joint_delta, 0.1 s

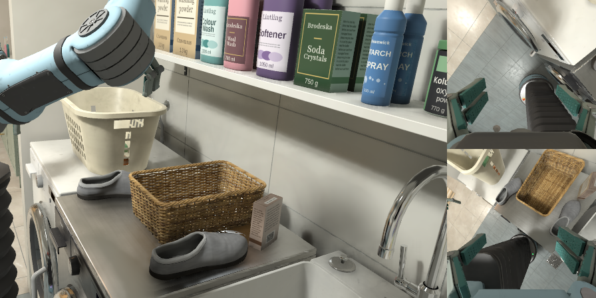R joints 40 116 117 -50 88 39, 270 -355 442, 41 20 -89, -14 -95 -27, 120. L joints 68 0 46 0 -114 0, 552 212 178, 0 0 -100, 0 -100 0, 120. Torso joints 400. Camera -548 -740 580, 94 18 -30, 21 -97 8

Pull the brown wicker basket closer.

R453458504534412420500 L502500494500503500500
